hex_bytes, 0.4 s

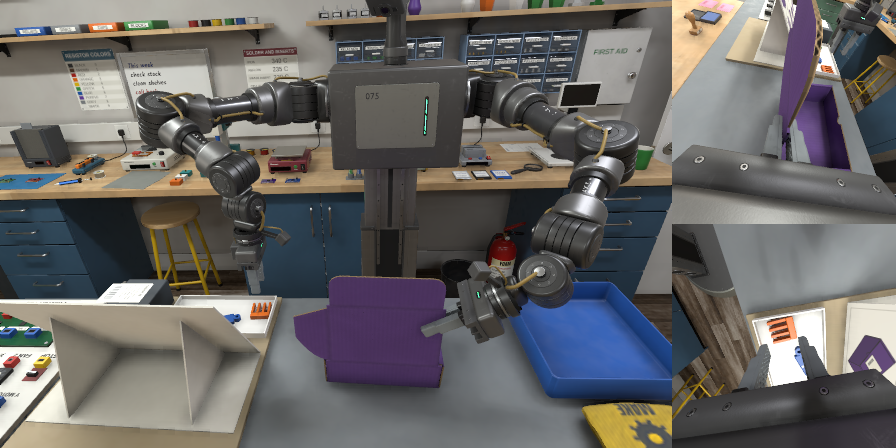R -220 557 757, 0 100 -1, -1 -1 -100, 40. L 145 497 522, -83 54 13, 15 0 99, 7. Base. Camera 673, -2 47 88, 100 5 0

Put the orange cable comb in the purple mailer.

7EE8008D07FC8017E1614800800800800800800FFF800800800
